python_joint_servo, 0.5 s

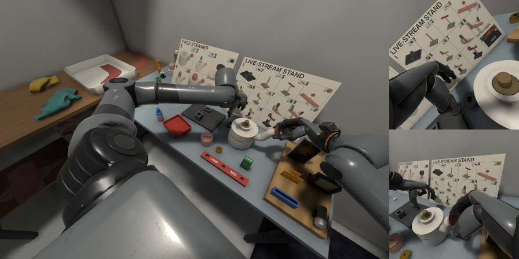R joints 45 51 -51 118 54 -45 75, 559 35 962, -15 67 -73, 98 22 0, 26, tips 17 23 123, 25 65 124, 6 66 125, -14 61 121. L joints 41 72 -48 114 50 -60 49, 614 239 910, 1 0 -100, -99 14 -1, 67, tips 17 -5 124, 27 -88 125, 6 -89 125, -13 -40 67. Torso joints 606. Base. Head 42 50. Camera 108 52 1357, 48 43 -76, 67 -74 0
right.servo_j([0.790, 0.897, -0.890, 2.068, 0.935, -0.783, 1.312])
right.gripper.move(0.026)
right.move_thumb(0.017, 0.023, 0.123)
right.move_index(0.025, 0.065, 0.124)
right.move_middle(0.006, 0.066, 0.125)
right.move_ring(-0.014, 0.061, 0.121)
left.servo_j([0.723, 1.249, -0.837, 1.998, 0.876, -1.043, 0.854])
left.gripper.move(0.067)
left.move_thumb(0.017, -0.005, 0.124)
left.move_index(0.027, -0.088, 0.125)
left.move_middle(0.006, -0.089, 0.125)
left.move_ring(-0.013, -0.040, 0.067)
torso.move(0.606)
base.move(0.000, 0.000, 0.000)
head.move(0.739, 0.869)

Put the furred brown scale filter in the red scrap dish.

right.servo_j([0.792, 0.899, -0.889, 2.069, 0.941, -0.784, 1.310])
right.gripper.move(0.010)
right.move_thumb(0.020, 0.040, 0.119)
right.move_index(0.024, 0.050, 0.120)
right.move_middle(0.006, 0.062, 0.123)
right.move_ring(-0.014, 0.060, 0.121)
left.servo_j([0.863, 1.291, -0.794, 2.184, 0.983, -1.246, 0.973])
left.move_thumb(0.016, -0.005, 0.124)
left.move_index(0.027, -0.089, 0.125)
left.move_middle(0.006, -0.088, 0.125)
head.move(0.736, 0.867)
